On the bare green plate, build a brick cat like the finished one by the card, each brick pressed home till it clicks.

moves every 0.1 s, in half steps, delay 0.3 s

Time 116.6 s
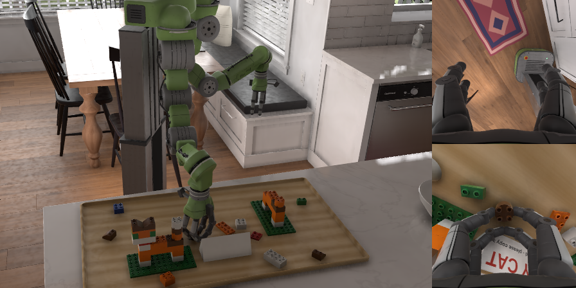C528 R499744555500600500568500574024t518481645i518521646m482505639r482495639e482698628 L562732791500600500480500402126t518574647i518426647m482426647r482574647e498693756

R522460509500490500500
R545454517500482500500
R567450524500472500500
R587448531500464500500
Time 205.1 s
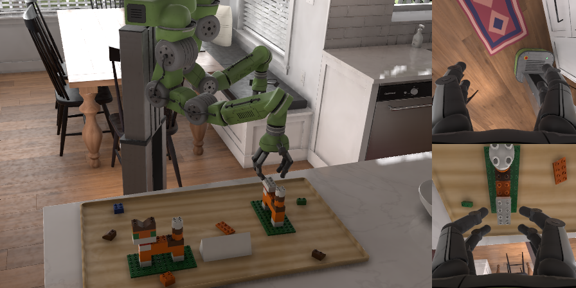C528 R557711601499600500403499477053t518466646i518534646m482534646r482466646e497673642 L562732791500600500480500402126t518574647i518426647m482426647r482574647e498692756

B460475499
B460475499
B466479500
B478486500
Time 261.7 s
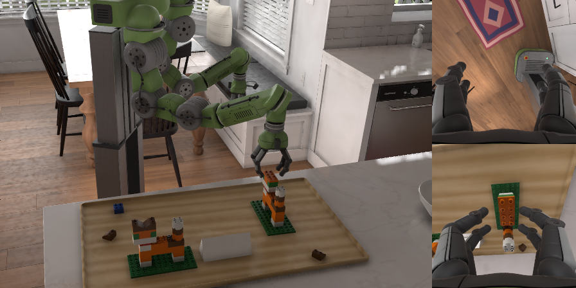C528 R555707598499600499599501517052t519466646i518534647m482534647r482466647e491672629 L537732781500600500479500402126t518574647i518426647m482426647r482574647e473692746

R407490413500554500500
R403498419500556500500
R402502425498556500500
R400508433498556502500
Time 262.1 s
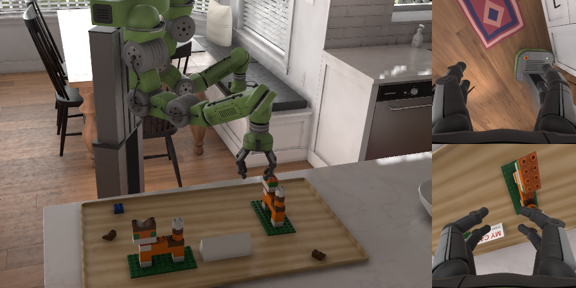C528 R540702581500600500599500485052t519466646i518534647m482534647r482466647e483668624 L537732781500600500479500402126t518574647i518426647m482426647r482574647e473692746

R396514439500556502500e456500491
R394518445500556500500e456506495
R392524453500558500500e458518497
R391526461498556502500
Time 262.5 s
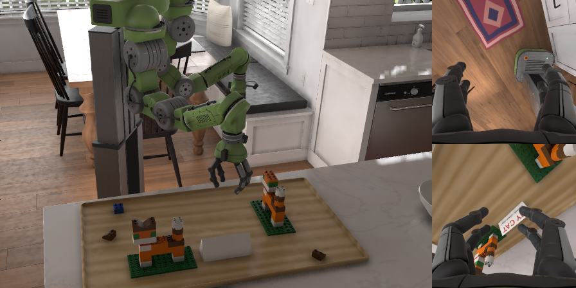C528 R519703566500600500584500446052t519466646i518534647m482534647r482466647e474669621 L537732781500600500480500402126t518574647i518426647m482426647r482574647e473692746

R389528467498556502500
R385534476500556500500
R383536482500556500500e460526511
R382538490500556502500e463518519
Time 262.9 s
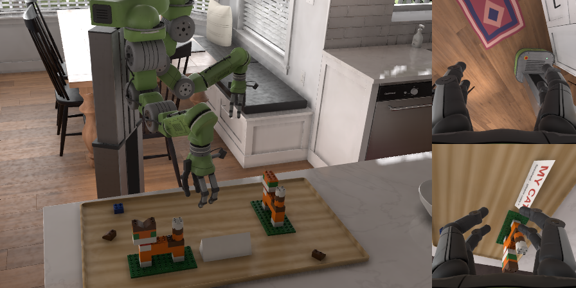C528 R496708556500600500554500416052t519466646i518534647m482534647r482466647e464672620 L537732781500600500479500402126t518574647i518426647m482426647r482574647e473692746

R380540496500556502500e465520521
R378542504500556502500e467520523
R374542510500556502500
R374542516500554502500
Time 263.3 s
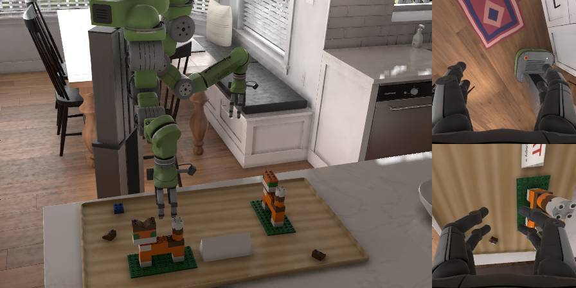C528 R471717552501600500515500401052t519466646i518534647m482534647r482466647e456678623 L537732781500600500479500402126t518574647i518426647m482426647r482574647e473692746

R375542524500554502500e475524525
R387538526500550502500
R405536525500540502500
R431530520500528502500
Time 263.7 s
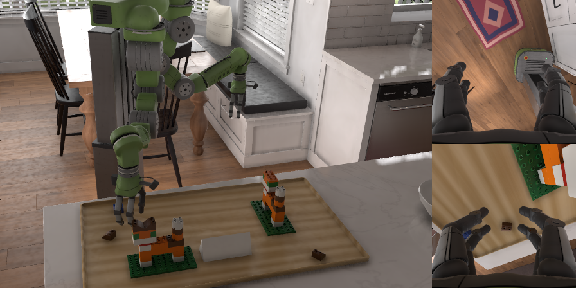C528 R445726554501600501474501403052t519466646i518534647m482534647r482466647e449683627 L537732781500600500479500402126t518574647i518426647m482426647r482574647e473692746

R456526515500518502500
R478520507
R492512502500502502500
hold
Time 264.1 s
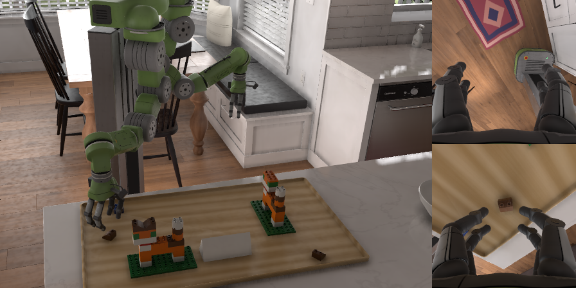C528 R426733559501600500449501414052t519466646i518534647m482534647r482466647e445687631 L537732781500600500479500402126t518574647i518426647m482426647r482574647e473692746

R500500500
hold
hold
hold
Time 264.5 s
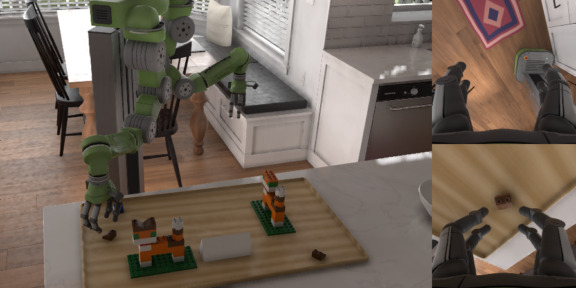C528 R424736559500600501447500415052t519466646i518534647m482534647r482466647e445689631 L537732781500600500479500402126t518574647i518426647m482426647r482574647e473692746

hold
R500500502
R502500502
hold
hold
R500500502
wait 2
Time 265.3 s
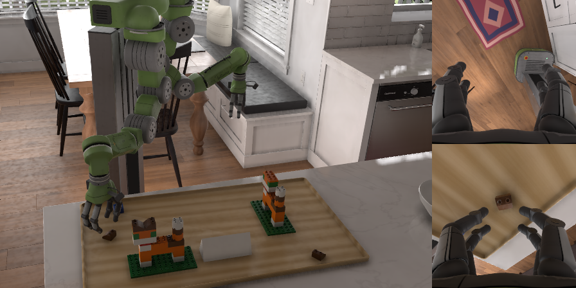C528 R425736559500600501447500415052t519466646i518534647m482534647r482466647e445689632 L537732781500600500479500402126t518574647i518426647m482426647r482574647e473692746

R500498500
hold
R500496498500496498500
R500496498500490498500
R502496494498484500500
R504496492498478500500
R504498494500480500500
R502500498500486500500
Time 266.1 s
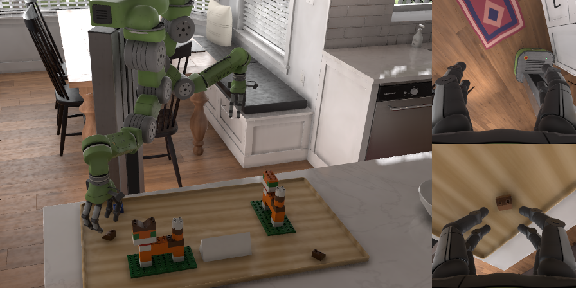C528 R425735559501600501450501413052t519466646i518534647m482534647r482466647e445689631 L537732781500600500479500402126t518574647i518426647m482426647r482574647e473692746

R500502500
R498504500
hold
hold
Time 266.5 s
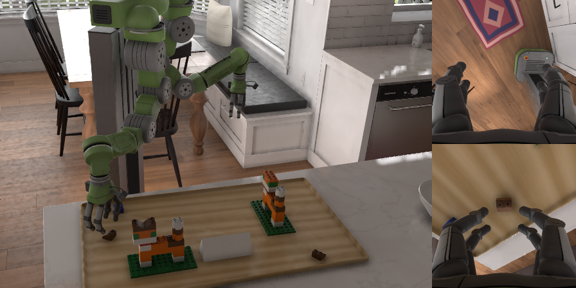C528 R426735558500600500462500408052t519466646i518534647m482534647r482466647e445688630 L537732781500600500479500402126t518574647i518426647m482426647r482574647e473692746

hold
R498516500t500505500i500494500m500494500r500506500
R498532500t500511500i500489500m500489500r500511500
R498534502t500512500i500488500m500488500r500512500
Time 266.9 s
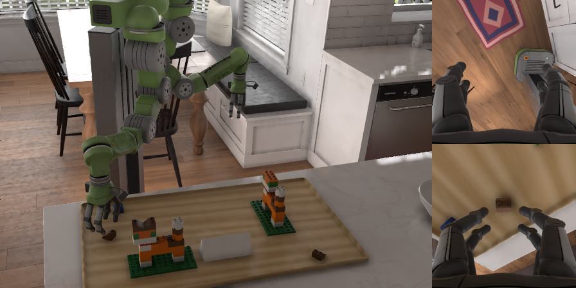C528 R426736558500600500462500407052t519466646i518534647m482534647r482466647e445689630 L537732781500600500479500402126t518574647i518426647m482426647r482574647e473692746

R500528500t500512500i500488500m500488500r500512500
R500518500t500505500i500495500m500494500r500505500
R500508502t500510497i500485495m500485495r500515495
Rt500523489i500467484m500469484r500531484
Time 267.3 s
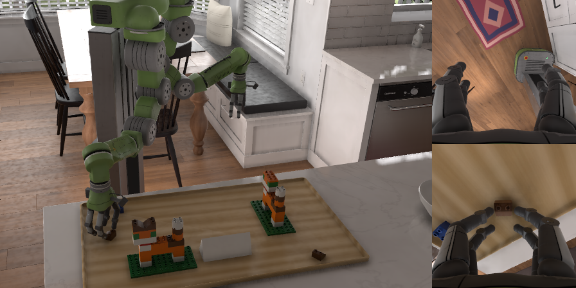C528 R425742557500600500462500407031t519477646i518524647m482524647r482476647e445691631 L537732781500600500479500402126t518574647i518426647m482426647r482574647e473692746

Rt500534480i500453469m500458471r500543471
Ri500453469m500469477r500532477
Rt500535480i500451468m500470479r500530479
Rt500534481m500470480r500530480
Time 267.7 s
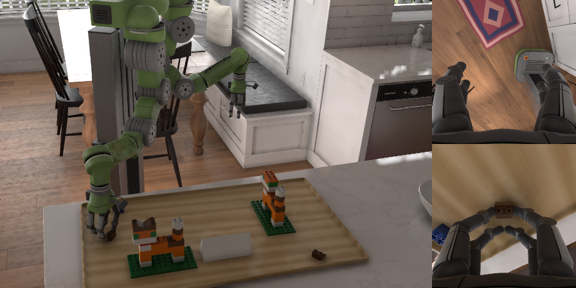C528 R426743557500600500462500407025t519480646i518521646m482505640r482495640e445692631 L537732781500600500479500402126t518574647i518426647m482426647r482574647e473692746

hold
R498498500
R500492500
R504480498500498500500
R514468496500494500500
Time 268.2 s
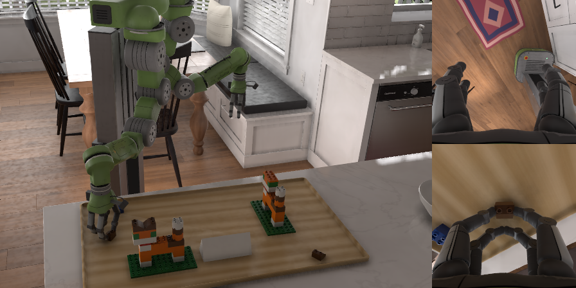C528 R426743558500600500462500407024t519481645i518521646m482505640r482495640e445692631 L537732781500600500479500402126t518574647i518426647m482426647r482574647e473692746

R536458491500486500500
R560452486500476500500
R589450479500464500500e515470484
R611452476502456500500
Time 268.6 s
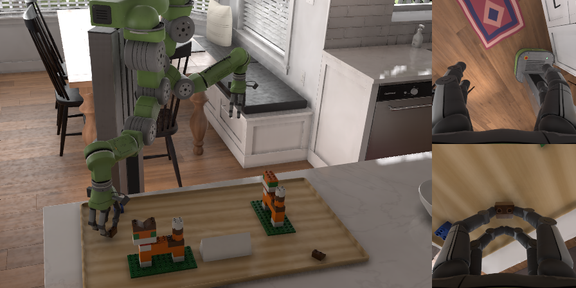C528 R428739557500600500465500406024t519481645i518521646m482505640r482495640e445691631 L537732781500600500479500402126t518574647i518426647m482426647r482574647e473692746

R623456478502450500500
R626456484500448498500
R626456492500448498500
R622458498500446498500
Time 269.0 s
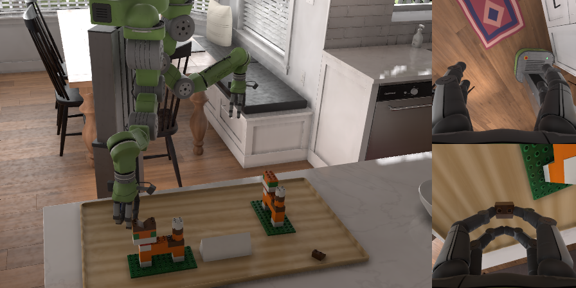C528 R448728552499600500493500400024t519481645i518521646m482505640r482495640e448685627 L537732781500600500480500402126t518574647i518426647m482426647r482574647e473692746

R620460506500446498500
R619460514500448498500
R615464522500448498500
R611468527500446498500
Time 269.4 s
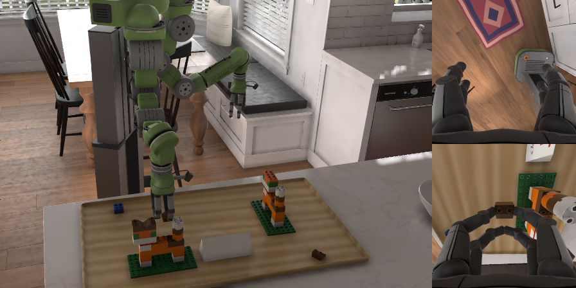C528 R475719551499600500532501405024t519481645i518521646m482505640r482495640e455679622 L537732781500600500479500402126t518574647i518426647m482426647r482574647e473692746

R609470535500446498500
R607472543500448498500
R606472551500448498500
R602476557502446498500
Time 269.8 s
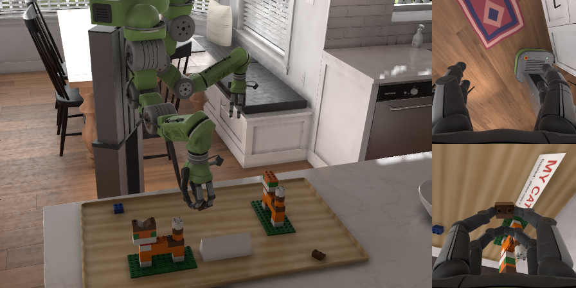C528 R500712555499600500566501425024t519481645i518521646m482505640r482495640e464673620 L537732781500600500479500402126t518574647i518426647m482426647r482574647e473692746

R600480565502446498500
R598482573500448498500
R595484581500448498500
R593488585502448498500
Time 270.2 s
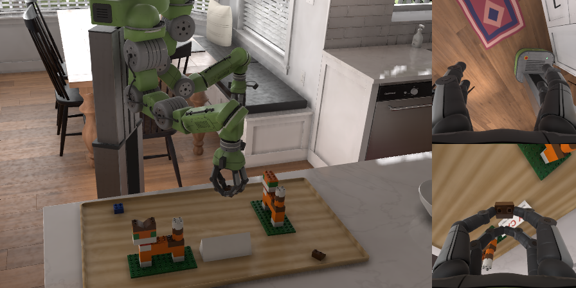C528 R523707567499600500590501456024t519481645i518521646m482505640r482495640e473669620 L537732781500600500479500402126t518574647i518426647m482426647r482574647e473692746

R587492589502448498500
R579496590500452498500
R562502578500462498500
R546504561502472498500
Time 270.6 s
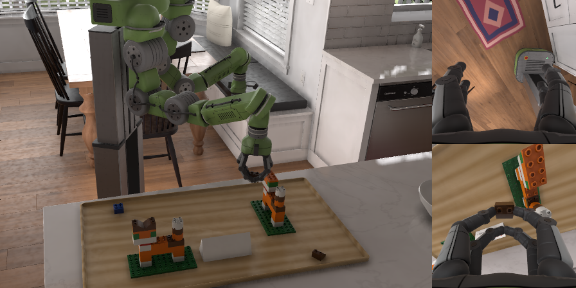C528 R544705584499600500600501494024t519481645i518521646m482505640r482495640e482665624 L537732781500600500479500402126t518574647i518426647m482426647r482574647e473692746

R525506537502482498500
R513508518500490498500
R502508506
R498504500
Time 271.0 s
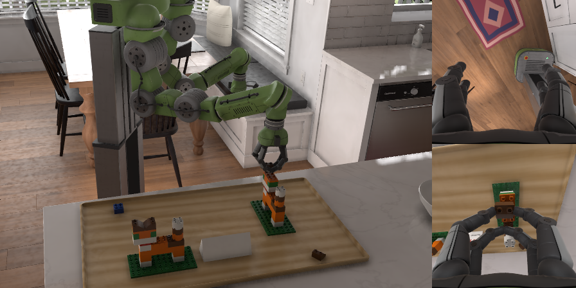C528 R557705599499600500598501520024t519481645i518521646m482505640r482495640e489665629 L538732781500600500479500402126t518574647i518426647m482426647r482574647e473692746

hold
hold
hold
hold
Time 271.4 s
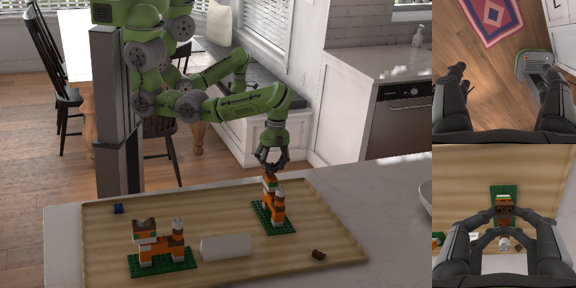C528 R558707600500600500597500523024t519481645i518521646m482505640r482495640e490666630 L537732781500600500479500402126t518574647i518426647m482426647r482574647e473692746

Rt499534482i501450468
R496498500
hold
hold
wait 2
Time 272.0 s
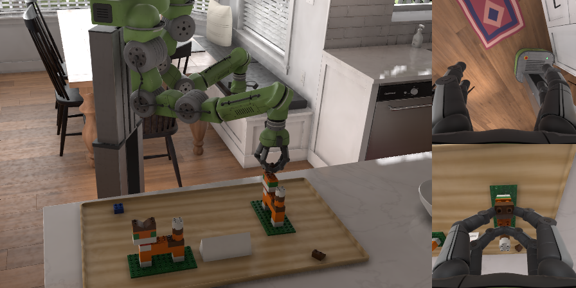C528 R558707600500600500597500523024t518481645i518521646m482505640r482495640e490666630 L537732781500600500479500402126t518574647i518426647m482426647r482574647e473692746

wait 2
R494504500502502500500
R494508502504502500500
R494508502504502500500
R496506500
R498506500
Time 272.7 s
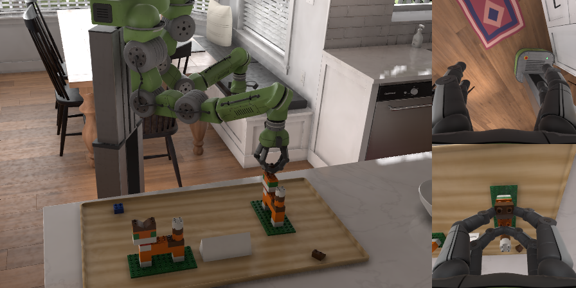C528 R557707600500600501598500522024t518481645i518521646m482505640r482495640e490666630 L537732781500600500479500402126t518574647i518426647m482426647r482574647e473692746

R498508502
R498512502
R498520500
R498528500500500502500
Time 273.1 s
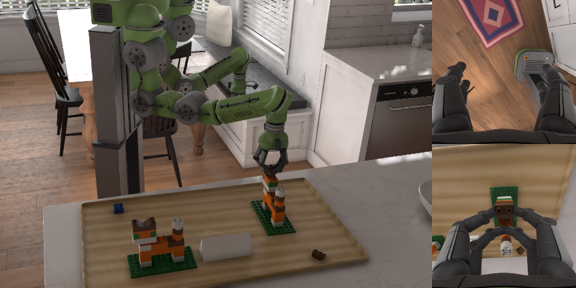C528 R557709601500600502598499521024t518481645i518521646m482505640r482495640e489668630 L537732781500600500479500402126t518574647i518426647m482426647r482574647e473692746

R498532500t501535481i500451469
R498528500
R498522500
R498518500
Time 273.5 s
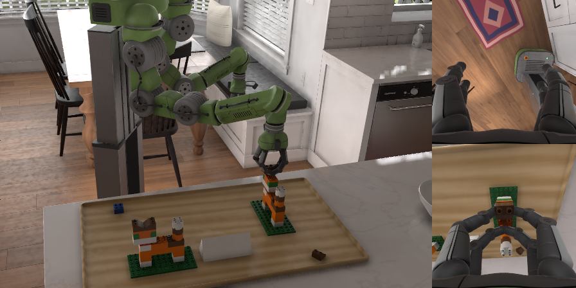C528 R557709601501600502598499521024t518481645i518521645m482505640r482495640e490668629 L537732782500600500479500402126t518574647i518426647m482426647r482574647e473692746

R498512500
hold
hold
hold
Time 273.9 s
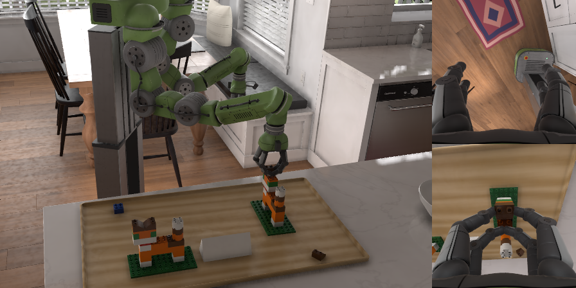C528 R557710601500600503598499522024t519481645i518521646m482505640r482495640e490669629 L537732781500600500479500402126t518574647i518426647m482426647r482574647e473692746

R498502500t500519492i500472488m500483491r500517491
R498500500t500499500i500499500m500499500r500501500
R498498500i500501500m500501500r500499500
Rt500499500i500501500
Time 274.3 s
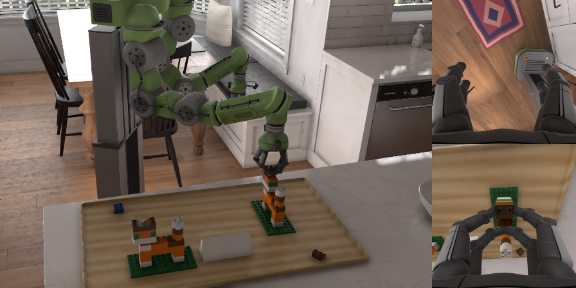C528 R557710601500600502598500522024t519481645i518521646m482505640r482495641e490669630 L537732781500600500479500402126t518574647i518426647m482426647r482574647e473692746

R496498500t500499500i500501500m500501499r500499499
R496494500t500498500i500502500m500502500r500498500
R498488500t500493500i500506500m500513503r500487503
R498478500i500506500m500516504r500484504
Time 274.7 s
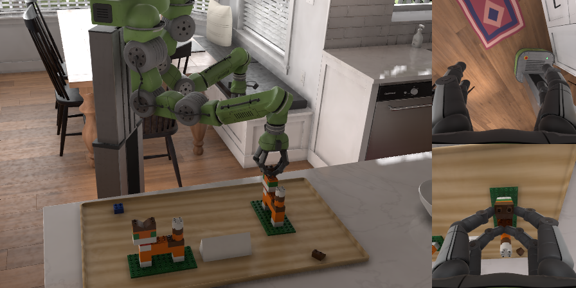C528 R557710601500600502598500522030t519478646i518524646m482507641r482493641e490668630 L537732781500600500479500402126t518574647i518426647m482426647r482574647e473692746

R498468500t500497500i500504500m500516504r500484504
R498462500t500500501i500499501m500510503r500490503
R498466500i500498501m500506502r500494502
R498474500i500498500
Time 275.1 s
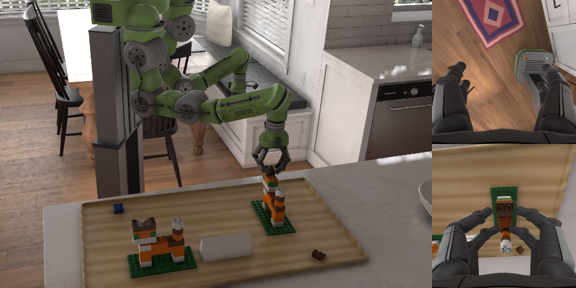C528 R557707601500600502598500522041t519472646i518529646m482519644r482481644e490667630 L537732781500600500479500402126t518574647i518426647m482426647r482574647e473692746

R498486502r500498500
R498494500m500501500
hold
hold
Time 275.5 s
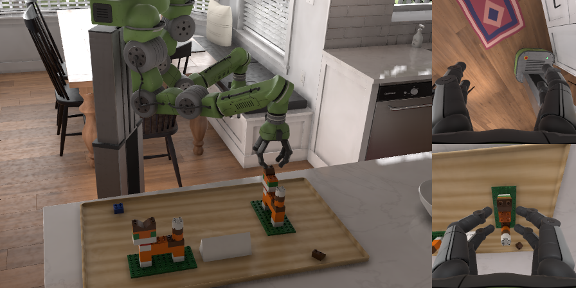C528 R557700601500600502598500521039t519473647i518528647m482527647r482473647e490662629 L537732781500600500479500402126t518574647i518426647m482426647r482574647e473692746

hold
B504503500
B513508500
B523513500
B532518500
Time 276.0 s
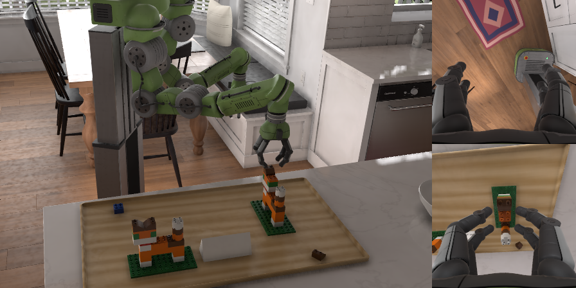C528 R557700601500600502598500521039t519473647i518528647m482527647r482472646e490661629 L537732781500600500479500402126t518574647i518426647m482426647r482574647e473692746

B539523500
B545526500
B549528500
B551529500
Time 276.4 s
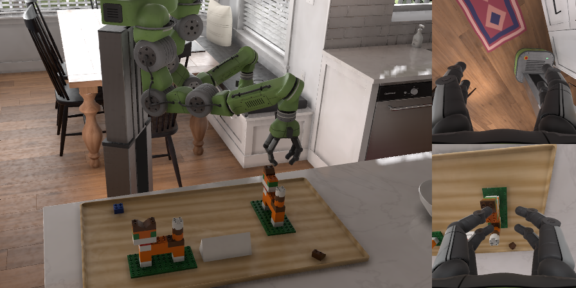C528 R568700605500600502598499521039t519473647i518527647m482527647r482472646e501661633 L549732785500600500479500402126t518574647i518426647m482426647r482574647e483692750

B550529500
B549529500
B546527500
B542524500
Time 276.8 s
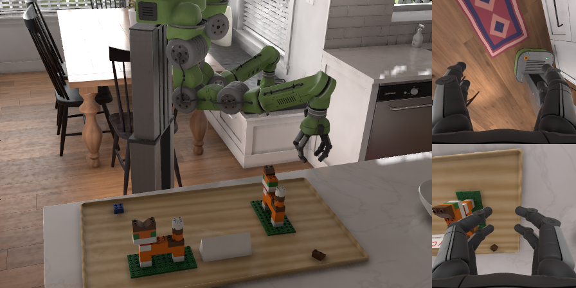C528 R595700613499600502598500521039t519473647i518528647m482527647r482472646e524661641 L575732794500600500479500402126t518574647i518426647m482426647r482574647e507692758

B536521500
B528517500
B519511500
B510505500
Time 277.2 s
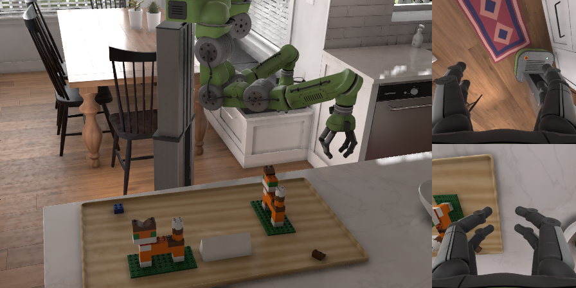C528 R617700621499600502598500521039t519473647i518528647m482527647r482472646e547661648 L597732801500600500479500402126t518574647i518426647m482426647r482574647e529692765

hold
hold
hold
hold
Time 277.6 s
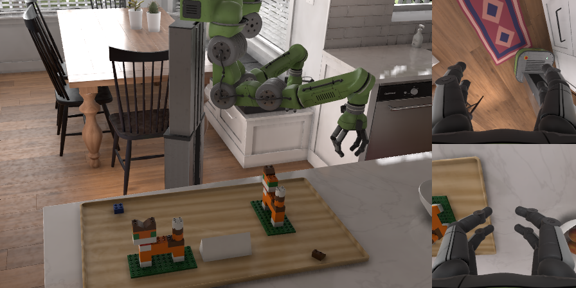C528 R625700623499600502598500521039t519473647i518528647m482527647r482472646e557661652 L605732804499600500479500402126t518574647i518426647m482426647r482574647e539692768

hold
hold
hold
hold
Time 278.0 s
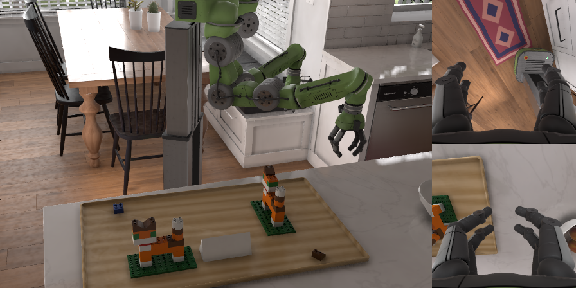C528 R623700623500600502598500521039t519473647i518528647m482527647r482472646e557661652 L604732803500600500479500402126t518574647i518426647m482426647r482574647e539692768

hold
hold
R496504496500502500500
R496512490500504500500
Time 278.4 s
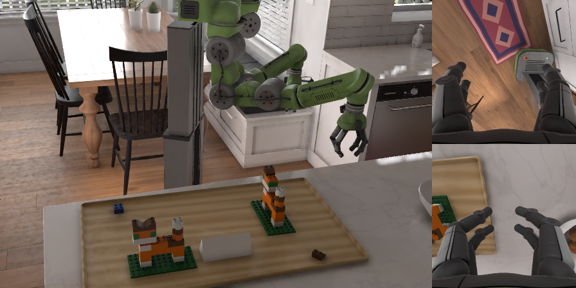C528 R624700623500600502598500522039t519473647i518528647m482527647r482472646e557661652 L605732804500600500479500402126t518574647i518426647m482426647r482574647e540692768

R487520472500510500500e494508490
R478524453500516500500e489508482
R466528427500524500500e489514472
R457530409498530500500
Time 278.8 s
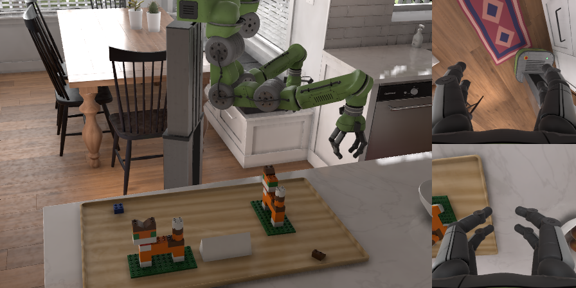C528 R623702621500600502598500519039t519473647i518528647m482527647r482472646e557662651 L604732804500600500479500402126t518574647i518426647m482426647r482574647e540692768

R453532399498536500500
R453538393498538500500
R453540391498538500500
R453540393498536500500
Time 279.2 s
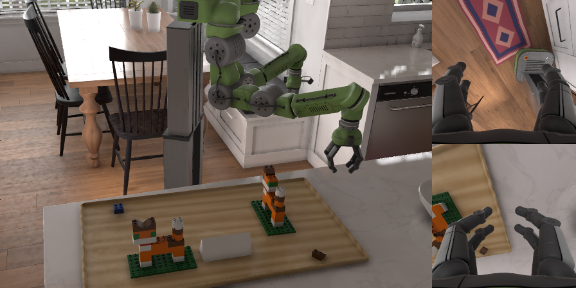C528 R616708605500600502600500500039t519473647i518528647m482527647r482472646e555665646 L604732804500600500479500402126t518574647i518426647m482426647r482574647e540692769

R453540393498536500500e492510448
R453540393498538500500
R451538394496538500500
R451538394496538498500
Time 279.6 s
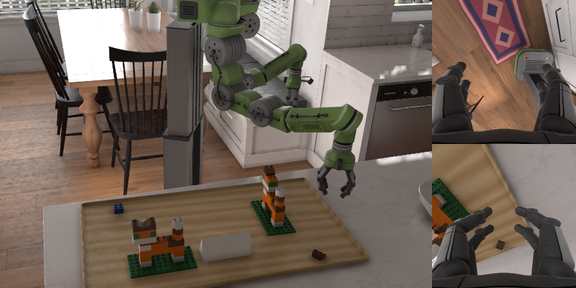C528 R606717582500600502596501473039t519473647i518528647m482527647r482472646e553670635 L604732803500600500479500402126t518574647i518426647m482426647r482574647e540692769

R453536395496536498500
R457534399496534500500
R463530417498530500500
R470528435498524498500
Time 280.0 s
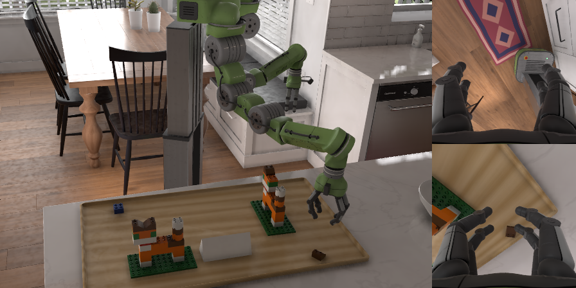C528 R596726558500600502585501447039t519473647i518528647m482527647r482472646e552671622 L604732803500600500479500402126t518574647i518426647m482426647r482574647e540692769

R481522459496516498500
R489516478496508500500
R496510492498504500500
R498506500
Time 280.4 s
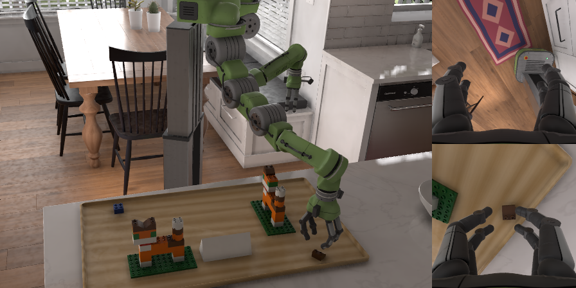C528 R589733541500600502572501431039t519473647i518528647m482527647r482472646e551666609 L604732803500600500479500402126t518574647i518426647m482426647r482574647e540692769

hold
R500500502
hold
hold
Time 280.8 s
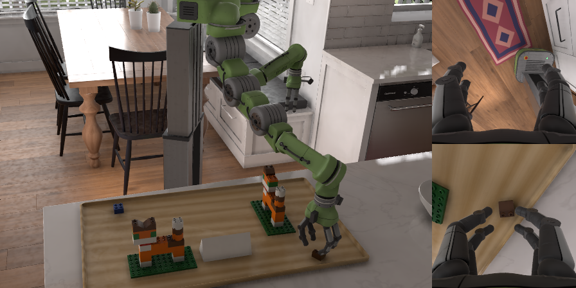C528 R588736539500600501570501429039t519473647i518528647m482527647r482472646e551665606 L604732803500600500479500402126t518574647i518426647m482426647r482574647e540692769

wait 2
R500496506
hold
R500496506
hold
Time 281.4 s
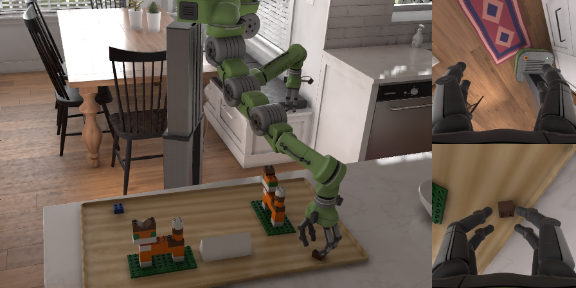C528 R588736539500600500570500429039t519473647i518528647m482527647r482472646e551665606 L604732803500600500479500402126t518574647i518426647m482426647r482574647e540692769

hold
R498492500500498500500
R496488498500496500500
R494490492498492498500
